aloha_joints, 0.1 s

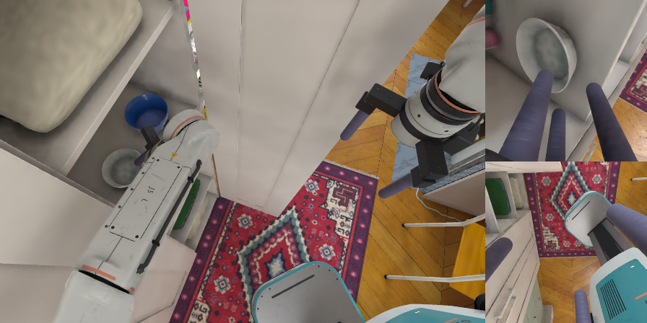R joints 152 28 69 100 105 117 -155, 432 -52 1363, 0 0 -100, 0 -100 0, 116. L joints 128 42 51 99 -64 -109 66, 671 359 1138, 26 55 -80, -23 -77 -60, 44. Torso joints 790. Camera 368 252 1779, 33 -19 -92, -42 -91 3
[2.234, 0.738, 0.894, 1.735, -1.115, -1.911, 1.148, 0.38, 2.658, 0.497, 1.206, 1.751, 1.832, 2.034, -2.710, 1.00, 0.790]

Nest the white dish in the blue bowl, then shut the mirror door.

[2.199, 0.636, 0.854, 1.588, -1.124, -1.981, 1.147, 0.38, 2.659, 0.497, 1.206, 1.750, 1.832, 2.035, -2.711, 1.00, 0.789]
